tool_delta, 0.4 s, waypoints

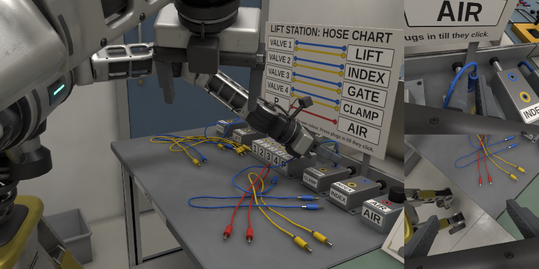R 11 112 472, 4 85 52, 99 5 -16, 100. L 327 352 839, 88 48 1, 1 0 -100, 12. Base. Camera 431, 0 33 94, 100 0 0

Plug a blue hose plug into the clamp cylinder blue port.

R500501500500500500500 L488500506500498500488 B500500500
